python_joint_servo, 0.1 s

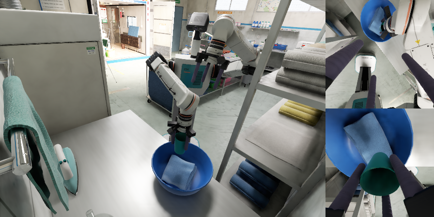R joints 113 8 47 53 106 91 2, 767 -90 1039, 0 0 -100, 3 -100 0, 69. L joints 113 15 106 67 -30 -132 -51, 650 -13 1331, 15 -18 -97, 37 -90 23, 106. Torso joints 769. Camera 1373 -169 1591, -86 -4 -51, -8 100 6
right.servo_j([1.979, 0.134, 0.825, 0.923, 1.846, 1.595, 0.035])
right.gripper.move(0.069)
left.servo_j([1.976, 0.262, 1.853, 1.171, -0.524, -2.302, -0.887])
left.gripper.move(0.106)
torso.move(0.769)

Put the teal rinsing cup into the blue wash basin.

right.servo_j([1.923, 0.022, 0.844, 0.792, 1.842, 1.637, -0.036])
right.gripper.move(0.067)
left.servo_j([1.975, 0.263, 1.853, 1.171, -0.525, -2.301, -0.888])
